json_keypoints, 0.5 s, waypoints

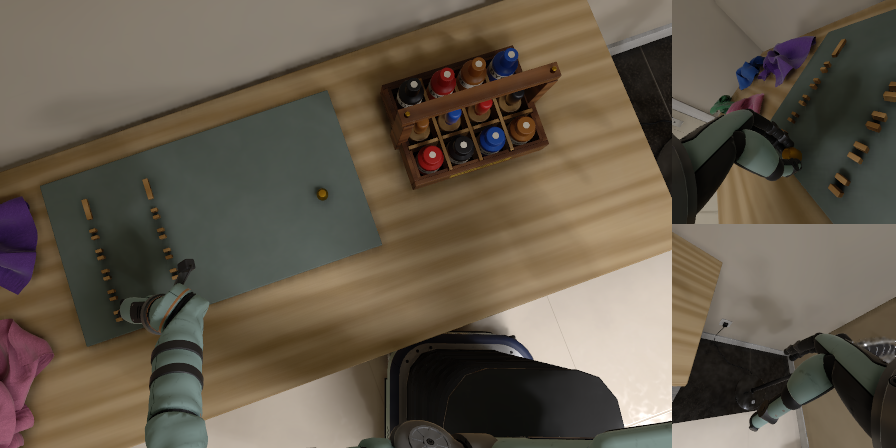R 418 -404 1053, 0 0 -100, 96 -30 0, 81, tips 13 -10 103, 18 89 104, 3 90 105. L 299 690 849, 0 1 -100, 6 -100 -1, 16, tips 13 -24 104, 18 -53 106, 4 -53 106. Base. Camera 315 356 1978, 12 0 -99, 1 -100 0
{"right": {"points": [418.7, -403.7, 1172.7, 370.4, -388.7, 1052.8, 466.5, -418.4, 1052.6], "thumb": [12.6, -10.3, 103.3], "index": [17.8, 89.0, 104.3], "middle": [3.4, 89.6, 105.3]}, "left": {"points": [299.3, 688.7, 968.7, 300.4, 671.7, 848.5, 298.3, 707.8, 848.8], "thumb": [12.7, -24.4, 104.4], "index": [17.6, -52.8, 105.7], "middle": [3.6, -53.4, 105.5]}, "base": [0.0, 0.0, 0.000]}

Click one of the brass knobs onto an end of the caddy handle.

{"right": {"points": [418.6, -404.1, 1172.6, 370.3, -389.0, 1052.7, 466.4, -418.8, 1052.5]}, "left": {"points": [299.0, 688.7, 985.2, 299.6, 679.1, 865.2, 298.3, 700.3, 865.3], "thumb": [13.9, -32.3, 102.3], "index": [17.8, -48.5, 104.0], "middle": [3.7, -50.5, 104.5]}, "base": [0.2, 0.0, 0.000]}
